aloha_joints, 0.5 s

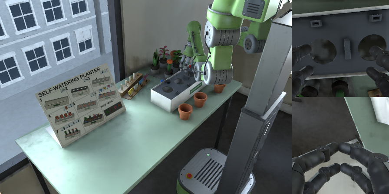R joints 35 -13 82 44 120 147 19, 430 -445 998, 0 0 -100, 40 92 0, 0, tips 19 -9 145, 18 4 146, -18 6 146, -18 -7 146. L joints -42 -13 61 69 107 163 53, 373 -73 965, -1 0 -100, 12 99 0, 86, tips 18 51 147, 18 -51 147, -18 -51 146, -18 51 146. Torso joints 773. Base. Camera -322 1072 1744, 54 -58 -61, -73 -68 0
[-0.741, -0.231, 1.070, 1.208, 1.876, 2.839, 0.923, 0.68, 0.018, 0.051, 0.147, 0.018, -0.051, 0.147, -0.018, -0.051, 0.146, -0.018, 0.051, 0.146, 0.615, -0.234, 1.433, 0.763, 2.102, 2.571, 0.328, 0.00, 0.019, -0.009, 0.145, 0.018, 0.004, 0.146, -0.018, 0.006, 0.146, -0.018, -0.007, 0.146, 0.773, 0.000, 0.000, 0.000]

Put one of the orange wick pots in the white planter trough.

[-0.735, -0.257, 1.086, 1.223, 1.874, 2.843, 0.913, 0.68, 0.018, 0.052, 0.147, 0.018, -0.051, 0.147, -0.018, -0.051, 0.146, -0.018, 0.051, 0.146, 0.607, -0.262, 1.457, 0.777, 2.091, 2.581, 0.326, 0.00, 0.019, -0.006, 0.145, 0.018, 0.001, 0.145, -0.018, 0.003, 0.144, -0.018, -0.003, 0.144, 0.773, -0.033, 0.062, 0.000]
